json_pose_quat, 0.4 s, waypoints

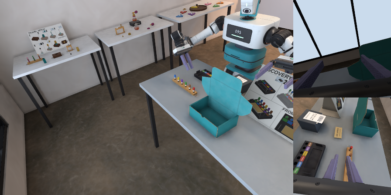R 507 -84 150, 3 64 -77, 100 2 6, 26. L 481 472 307, 97 3 -23, 0 -99 -12, 128. Base. Camera 1302 870 875, -31 -72 -61, -86 49 -14
{"right": {"position": [0.507, -0.084, 0.150], "rotation": [0.223, -0.649, -0.680, -0.257], "gripper": 0.026}, "left": {"position": [0.481, 0.472, 0.307], "rotation": [0.048, -0.784, 0.036, -0.618], "gripper": 0.128}, "base": [0.000, 0.000, 0.000]}

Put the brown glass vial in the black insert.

{"right": {"position": [0.562, -0.037, 0.116], "rotation": [0.167, -0.672, -0.703, -0.161]}, "left": {"position": [0.481, 0.472, 0.308], "rotation": [0.047, -0.783, 0.037, -0.619]}}
